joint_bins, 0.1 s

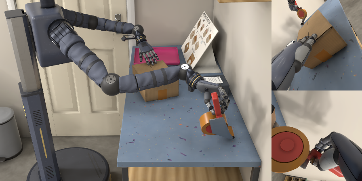R joints 34 57 -17 65 -10 -64 11, 524 -778 186, -30 -81 -51, 88 -44 17, 16, tips 16 30 125, 20 62 126, 4 61 125, -12 60 121, -27 59 109. L joints 64 24 -75 72 108 -54 -67, 563 -15 68, 7 -22 -97, 12 97 -22, 30, tips 56 -104 74, 27 -144 97, 5 -153 102, -18 -145 98, -40 -124 85. Torso joints 735. Base. Camera -172 -1655 889, 33 81 -49, 92 -39 -4

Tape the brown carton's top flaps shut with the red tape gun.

139 126 122 132 142 114 99 4 128 128 128 128 128 128 128 128 128 128 128 128 128 128 128 128 128 128 128 128 128 128 38 128 128 128 127 128 128 127 128 128 128 128 128 128 128 128 128 128 128 128
